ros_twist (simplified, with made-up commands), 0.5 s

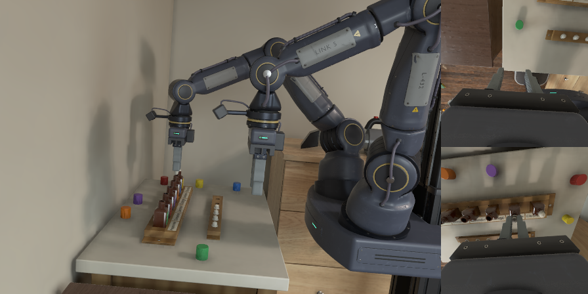R 570 -98 110, 0 0 -100, 0 -100 0, 11. L 362 279 172, 0 0 -100, -1 -100 0, 46. Base. Camera 434 1077 383, 1 -99 -17, -100 -2 8

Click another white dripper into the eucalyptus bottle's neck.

right_twist: {linear: {x: 0.000, y: 0.000, z: -0.032}, angular: {x: 0.00, y: 0.00, z: 0.00}}
right_gripper: {position: 0.000}
left_twist: {linear: {x: 0.000, y: 0.000, z: 0.000}, angular: {x: 0.00, y: 0.00, z: 0.00}}
left_gripper: {position: 0.046}
cmd_vel: {linear: {x: 0.000, y: 0.000}, angular: {z: 0.000}}
